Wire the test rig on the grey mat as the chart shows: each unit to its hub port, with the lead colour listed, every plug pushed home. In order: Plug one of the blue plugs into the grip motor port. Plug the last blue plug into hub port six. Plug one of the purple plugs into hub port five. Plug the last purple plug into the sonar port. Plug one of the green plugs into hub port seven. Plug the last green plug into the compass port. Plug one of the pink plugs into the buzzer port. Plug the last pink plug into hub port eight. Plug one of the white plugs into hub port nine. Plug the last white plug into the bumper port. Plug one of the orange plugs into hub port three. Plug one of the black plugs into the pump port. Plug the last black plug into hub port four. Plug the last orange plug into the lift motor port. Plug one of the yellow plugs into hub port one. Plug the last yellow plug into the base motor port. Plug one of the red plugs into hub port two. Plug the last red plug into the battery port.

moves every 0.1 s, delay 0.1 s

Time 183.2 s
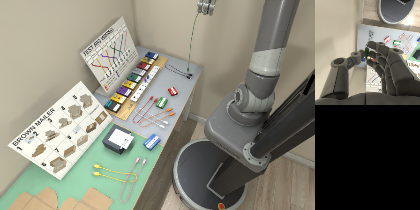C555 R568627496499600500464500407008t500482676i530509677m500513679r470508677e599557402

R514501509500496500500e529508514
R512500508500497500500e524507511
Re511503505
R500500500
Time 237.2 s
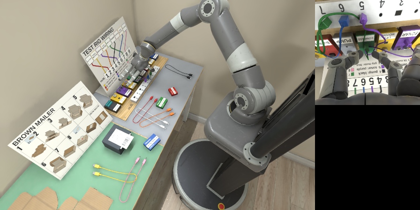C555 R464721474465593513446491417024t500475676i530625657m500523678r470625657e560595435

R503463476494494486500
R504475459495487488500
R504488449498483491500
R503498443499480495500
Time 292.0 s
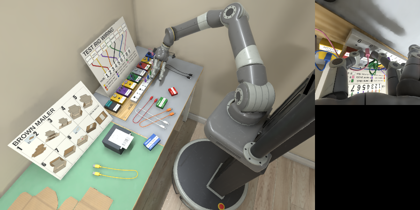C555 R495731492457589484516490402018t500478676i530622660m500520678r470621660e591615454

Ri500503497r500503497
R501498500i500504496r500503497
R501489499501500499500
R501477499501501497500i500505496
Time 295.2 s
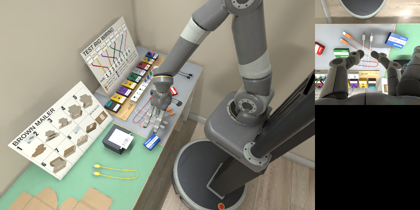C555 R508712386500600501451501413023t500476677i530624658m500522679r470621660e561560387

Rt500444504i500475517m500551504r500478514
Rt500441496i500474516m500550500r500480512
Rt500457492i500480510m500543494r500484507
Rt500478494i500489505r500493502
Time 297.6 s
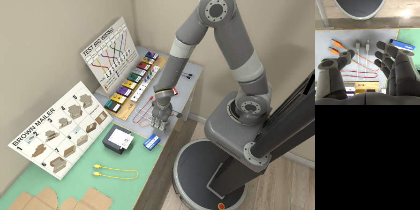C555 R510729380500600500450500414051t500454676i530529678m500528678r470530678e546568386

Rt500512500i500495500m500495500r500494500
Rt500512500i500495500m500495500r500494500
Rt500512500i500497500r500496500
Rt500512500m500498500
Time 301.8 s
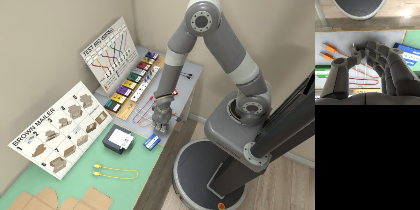C555 R510738380500600500450500414007t500483676i530509677m500514679r470509677e539573385

R498466502499499500500
R496458504
R495454505500499500500
R494453506500498499500
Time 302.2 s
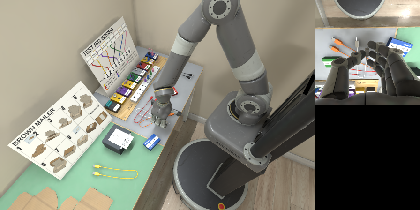C555 R508722382499600500451499413007t500483676i530509677m500514679r470509677e555563388

R493453506500498499500
R492453508499498499500
R493453508499498499500
R493453508499498500500
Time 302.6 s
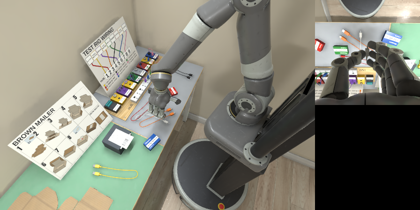C555 R505701384500600500453500412007t500483676i530509677m500514679r470509677e571555383

R493455508500498500500t500504499m500492497
R492456509500498499500
R492458510499498499500
R493460510499498500500
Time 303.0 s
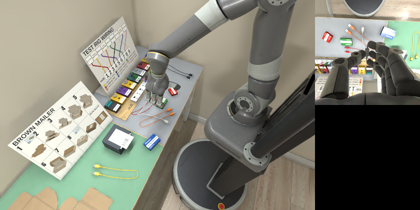C555 R502681388500600500456500410007t500483676i530509677m500514679r470509677e581551375

R494462509500498500500
R494463509500498499500
R493465510500498499500
R494466510
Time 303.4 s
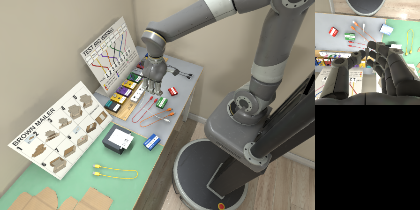C555 R500666392499600499458499409007t500483676i530509677m500514679r470509677e585550371

R496467509500498500500
R496468507
R496470506500499499500
R497472505500499499500
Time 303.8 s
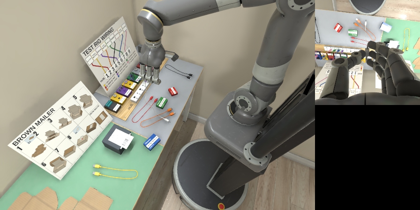C555 R497649396499600500461499408007t500483676i530509677m500514679r470509677e588549368

R498473503
R500474502500499500500
R500475502
R499476502500499499500
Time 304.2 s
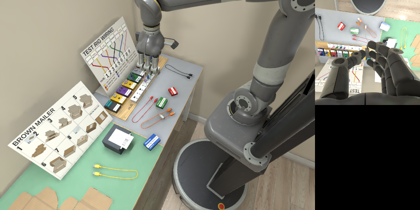C555 R497637397499600500462499407007t500483676i530509677m500514679r470509677e589549366

R499477502500499499500
R499477502
R499477502500499500500
R499477502
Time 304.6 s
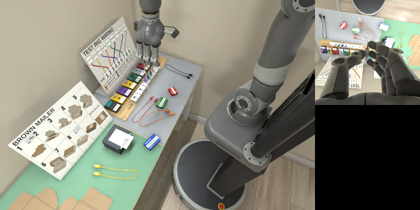C555 R496626398500600500464500407007t500483676i530509677m500514679r470509677e590549366

R500483501
R500493501
R500499500
hold
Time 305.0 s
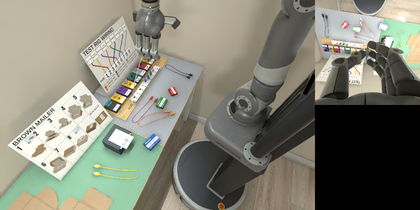C555 R496621398500600500464500407007t500483676i530509677m500514679r470509677e590549366

hold
hold
hold
hold
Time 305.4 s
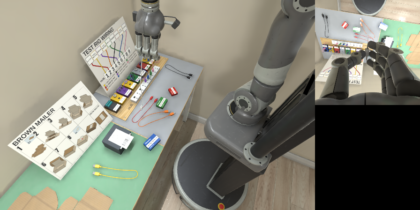C555 R496621398500600500464500407007t500483676i530509677m500514679r470509677e589549366

hold
hold
hold
hold
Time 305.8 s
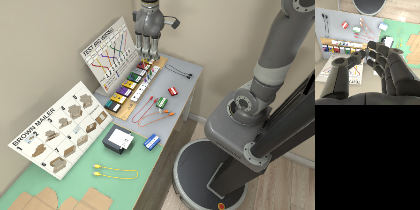C555 R496621398500600500464500407007t500483676i530509677m500514679r470509677e589549366

hold
hold
hold
hold
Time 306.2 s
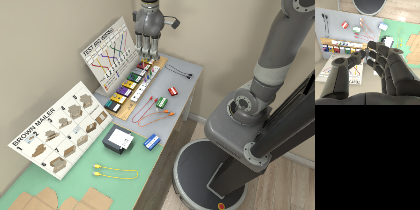C555 R496621398500600500464500407007t500483676i530509677m500514679r470509677e589549366

hold
hold
hold
hold
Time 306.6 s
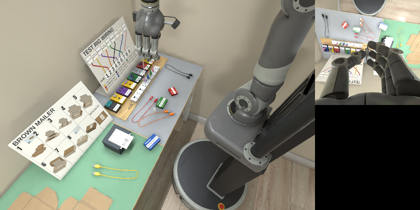C555 R496621398500600500464500407007t500483676i530509677m500514679r470509677e589549366

hold
hold
hold
hold
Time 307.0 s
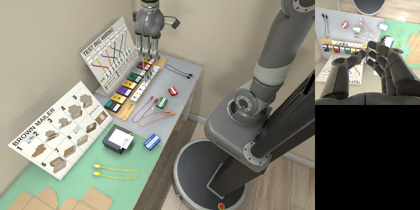C555 R496621398500600500464500407007t500483676i530509677m500514679r470509677e589549366

hold
hold
hold
hold
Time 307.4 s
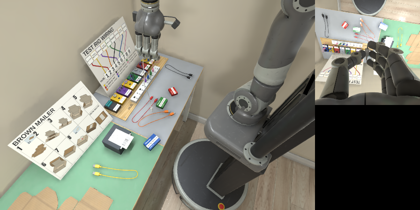C555 R496621398500600500464500407007t500483676i530509677m500514679r470509677e589549366

hold
hold
hold
hold
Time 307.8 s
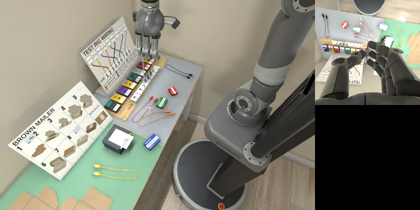C555 R496621398500600500464500407007t500483676i530509677m500514679r470509677e589549366

hold
hold
hold
hold
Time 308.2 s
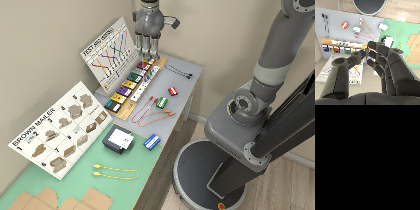C555 R496621398500600500464500407007t500483676i530509677m500514679r470509677e589549366

hold
hold
hold
hold
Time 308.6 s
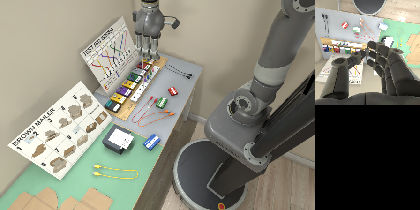C555 R496621398500600500464500407007t500483676i530509677m500514679r470509677e589549366

hold
hold
hold
hold
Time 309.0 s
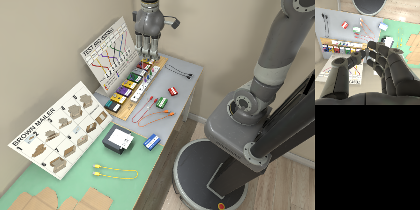C555 R496621398500600500464500407007t500483676i530509677m500514679r470509677e589549366

hold
hold
hold
hold
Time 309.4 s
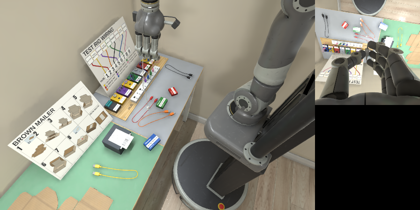C555 R496621398500600500464500407007t500483676i530509677m500514679r470509677e589549366

hold
hold
hold
hold
